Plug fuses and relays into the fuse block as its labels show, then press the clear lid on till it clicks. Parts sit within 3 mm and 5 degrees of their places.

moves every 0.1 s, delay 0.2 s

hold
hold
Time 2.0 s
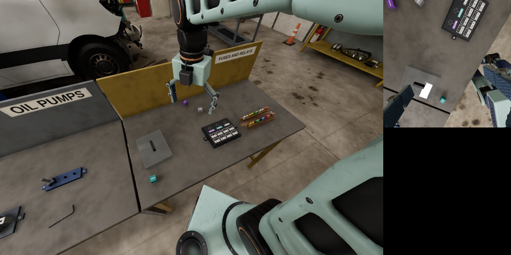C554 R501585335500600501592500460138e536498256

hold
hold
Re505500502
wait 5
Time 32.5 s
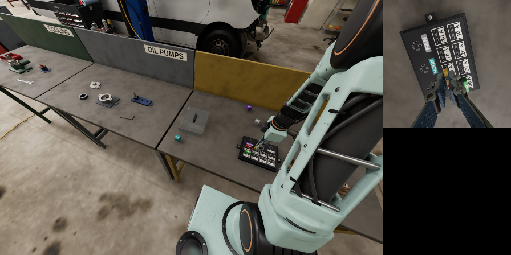C554 R589647325500600500462500408008e554508284

hold
R501501500
R501504500
R500505500
R500505500
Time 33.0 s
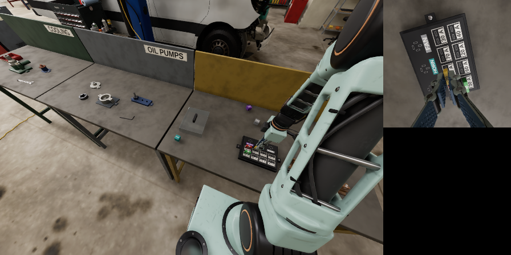C554 R590648325500600500462500408008e554509285

R500505499
R500506500
hold
hold
hold
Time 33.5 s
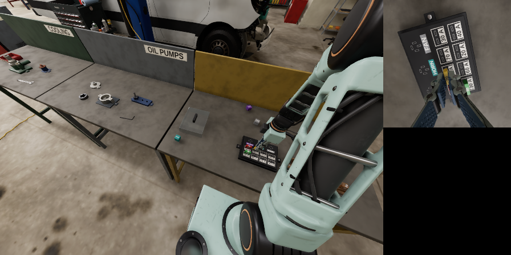C554 R590650325500600500462500408008e555509286

R500506500
R500509500
R500510500
R500513500
R500515500
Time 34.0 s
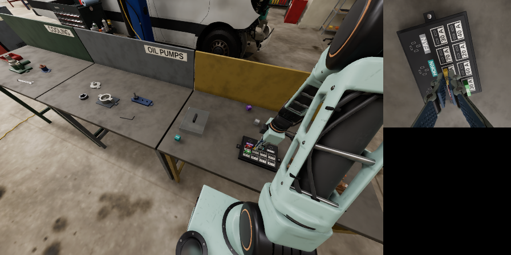C554 R590651325500600500462500408008e555510288

R500515500
hold
R500513499
R500507499
R500500500
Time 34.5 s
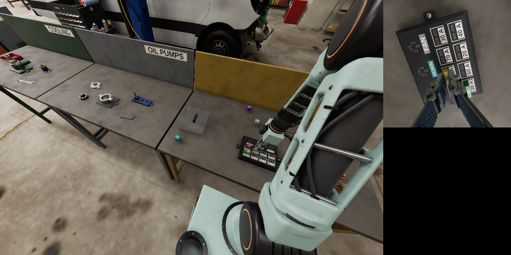C554 R590652326500600501462501408008e556511289

R500498500
hold
hold
R500500500
hold
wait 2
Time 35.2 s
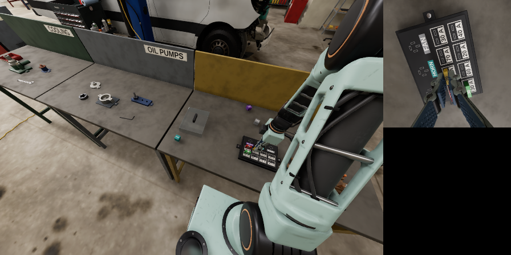C554 R590652325500600500462500408008e555510288

R500500500500500500510
hold
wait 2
R500496500
R500485499
R504479497500500500506
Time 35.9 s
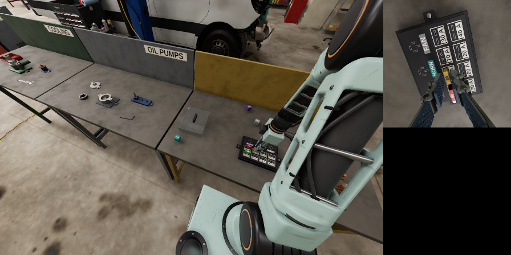C554 R590652325500600500462500408018e555510288

R513485492
R526493487
R539497479
R547498474
R551500471
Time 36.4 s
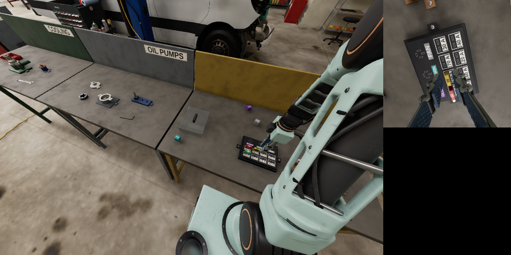C554 R596644321500600500462500408024e556507282

R553500470
R555500469
R554500470
R553501471
R552501471
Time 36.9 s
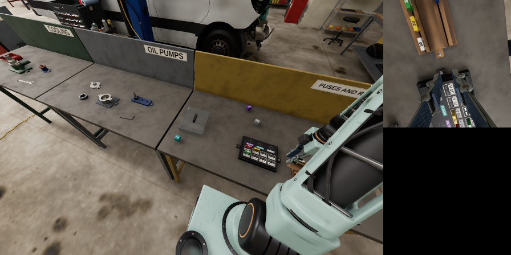C554 R627644304499600500462500408024e574511279

R551502472
R545503475
R534505481
R523508487
R511513494
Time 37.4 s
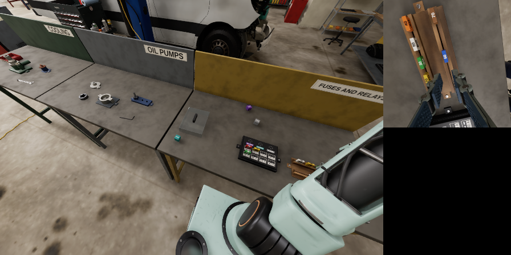C554 R652645290499600500462499408024e588517277

R502516499
R499515501
R499511500
R500507500
hold
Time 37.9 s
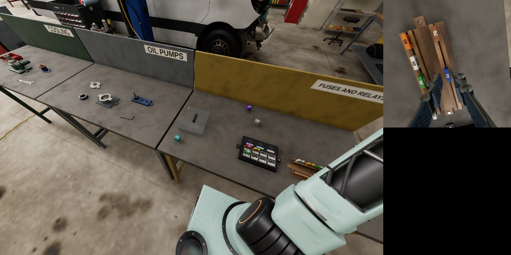C554 R658652286500600500462499408024e595523278

R500501500
hold
hold
R500501499
R500501499500500500476
R499501499
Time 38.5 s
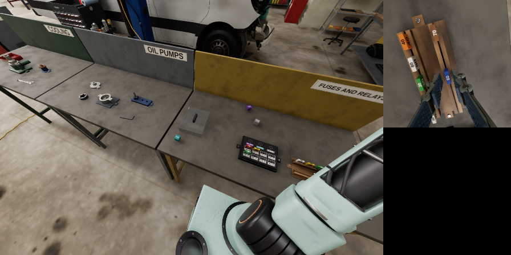C554 R658653286500600500462500408024e595523278

hold
hold
hold
hold
hold
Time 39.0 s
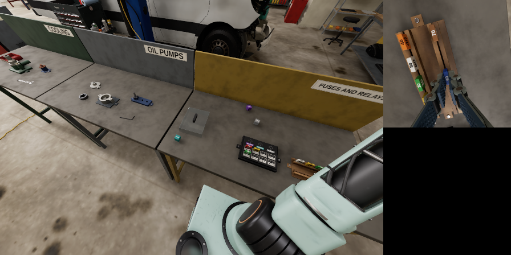C554 R658654286500600500462500408008e595523278

hold
R500499500
R500493500
R500486500
R500479500
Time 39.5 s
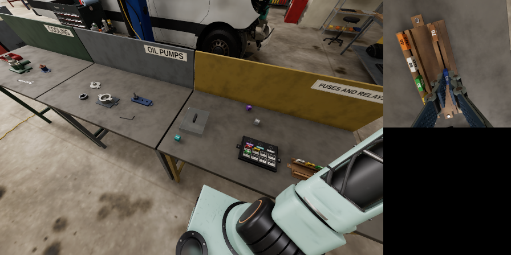C554 R658653286500600500462500408008e595523278

R499476501
R489481505
R477489510
R464495515
R453497520
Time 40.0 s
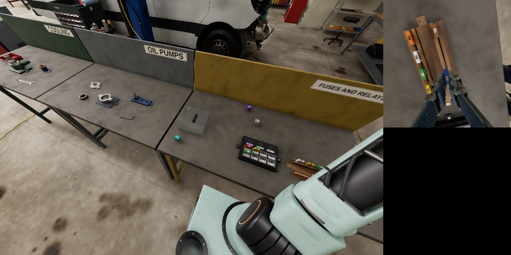C554 R655643287500600500462500408008e589518276

R447498523
R444499524
R442500524
R443500523
R444500524
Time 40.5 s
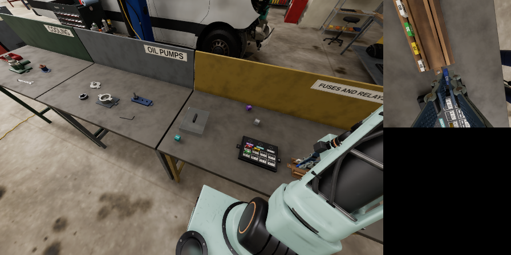C554 R624642300501600500462500408008e569508276

R444501524
R446504523
R449507521
R460510517
R473512512
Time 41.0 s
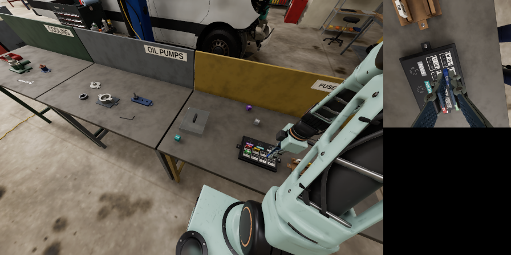C554 R594644313501600500462500408008e555504277

R486508506
R496503501
R500500500
hold
hold
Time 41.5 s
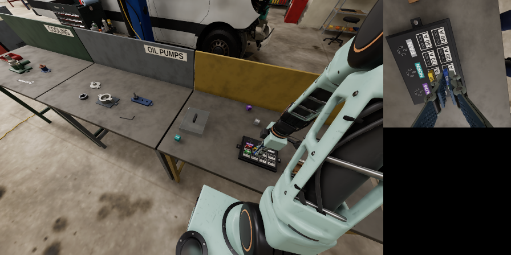C554 R586647317500600500462500408008e553505279

hold
R500502500
R500504501
R500504501
R500504500
R499505500
